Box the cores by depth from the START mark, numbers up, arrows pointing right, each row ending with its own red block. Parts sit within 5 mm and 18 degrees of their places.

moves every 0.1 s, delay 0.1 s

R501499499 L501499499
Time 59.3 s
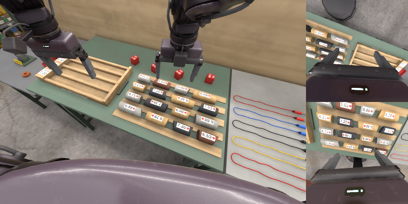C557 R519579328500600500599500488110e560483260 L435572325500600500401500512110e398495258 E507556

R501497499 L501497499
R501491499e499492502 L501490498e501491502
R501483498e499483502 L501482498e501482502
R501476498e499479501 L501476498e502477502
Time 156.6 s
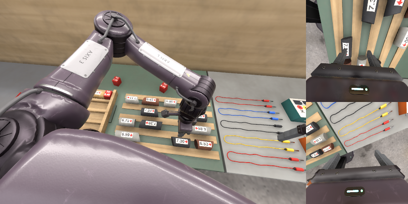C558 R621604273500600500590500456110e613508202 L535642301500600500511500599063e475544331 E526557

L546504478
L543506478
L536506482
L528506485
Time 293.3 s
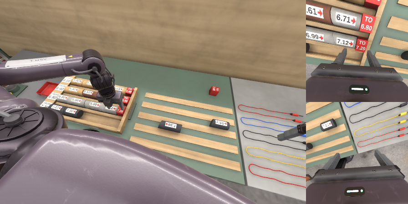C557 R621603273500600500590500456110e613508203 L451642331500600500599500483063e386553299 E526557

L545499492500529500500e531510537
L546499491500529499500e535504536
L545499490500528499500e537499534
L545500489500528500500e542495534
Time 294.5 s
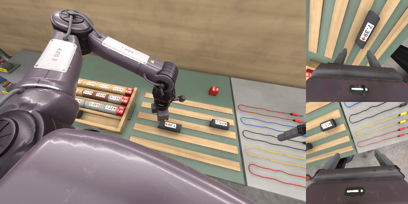C558 R621604273500600500590500456110e613508202 L511643317500600500506500400063e444545336 E526557

L530507488499520500500
L520505491500514499500
L510502495500508499500
L503501498500503499500
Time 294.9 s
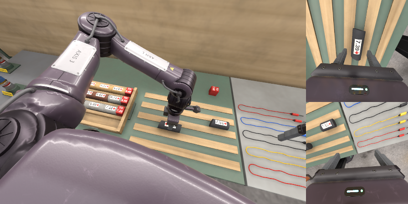C558 R621604273500600500590500456110e612508202 L523646312499600500478500402063e459547335 E526557

hold
hold
hold
hold
hold
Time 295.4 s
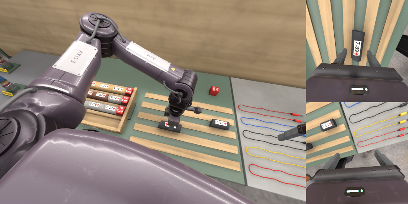C558 R621603273500600500590500456110e613508202 L524646312500600500477500403063e461547335 E526557

hold
L497500500
hold
hold
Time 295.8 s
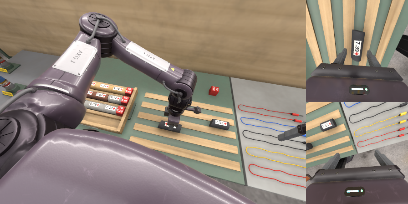C558 R621603273500600500590500456110e612508202 L523646312500600500477500403063e460547335 E526557

L499499500
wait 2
L498505499
L498513499
L498519499
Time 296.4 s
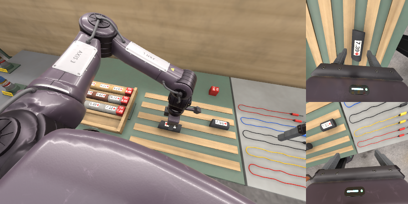C557 R621603273500600500590500456110e612508202 L523647313500600500477500403063e460547335 E526557

L499523499
L499521500
L499517499
L498511499
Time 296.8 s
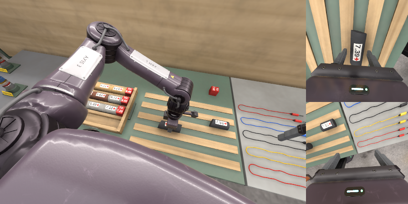C558 R621603273500600500590500456110e612508202 L523657312500600500477500403063e462553335 E526557

L499506500
hold
L499500499
hold
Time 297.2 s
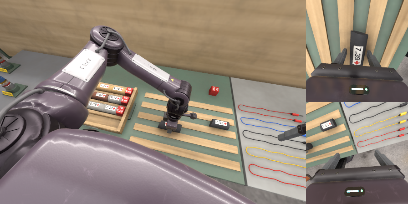C558 R621603273500600500590500456110e612508202 L523660312500600500477500403063e463555335 E526557

hold
L498499499500501500467
hold
hold
L499500500
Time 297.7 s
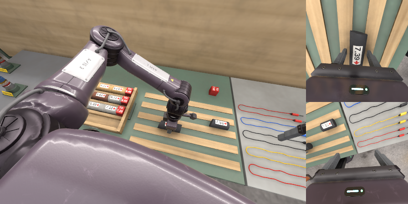C558 R621603273500600500590500456110e612508202 L523660312500600500476500403061e463555335 E526557

hold
hold
hold
L499495500
L499488500
